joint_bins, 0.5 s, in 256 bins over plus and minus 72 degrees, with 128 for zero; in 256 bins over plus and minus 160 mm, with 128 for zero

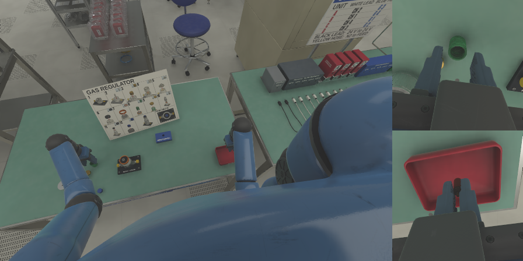R joints 24 -11 111 0 -100 -14, 342 -329 71, 0 1 -100, -17 -99 0, 11. L joints 17 25 64 0 -89 -27, 558 364 55, 0 0 -100, -17 -98 0, 40. Torso joints 794. Base. Camera 90 -26 882, 45 -19 -87, -39 -92 0

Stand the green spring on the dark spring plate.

128 128 128 128 128 128 0 128 130 116 128 138 128 108 128 128 128 128
